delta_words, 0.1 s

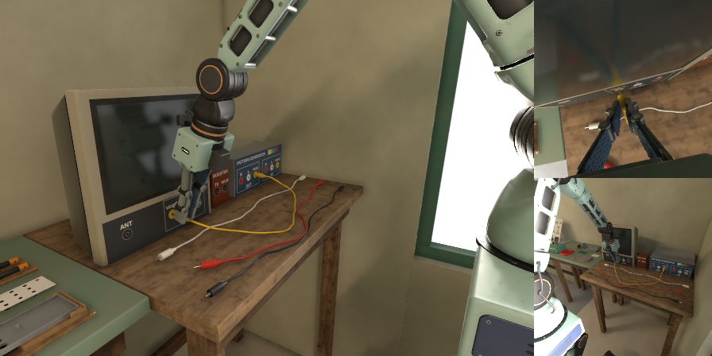R -166 261 626, -33 93 18, 51 1 86, 11. Camera 318, 0 29 96, 100 0 0

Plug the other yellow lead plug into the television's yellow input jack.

R left 5 up 1 away 3 tipaway 0 close 11
